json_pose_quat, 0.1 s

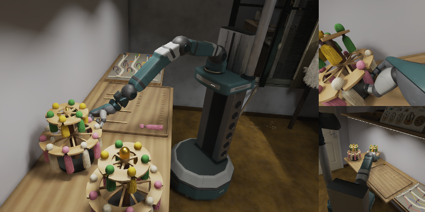R 890 156 88, 54 67 -51, 72 -68 -14, 9, tips 17 31 124, 16 64 125, 7 45 63. Base. Camera 1049 901 658, -47 -72 -51, -85 52 6
{"arm": {"position": [0.890, 0.156, 0.088], "rotation": [0.249, -0.812, -0.311, -0.427], "gripper": 0.009, "thumb": [0.017, 0.031, 0.124], "index": [0.016, 0.064, 0.125], "middle": [0.007, 0.045, 0.063]}, "base": [0.000, 0.000, 0.000]}

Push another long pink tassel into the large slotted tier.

{"arm": {"position": [0.884, 0.172, 0.087], "rotation": [0.271, -0.811, -0.293, -0.428], "gripper": 0.000, "thumb": [0.017, 0.042, 0.121], "index": [0.017, 0.053, 0.121]}}
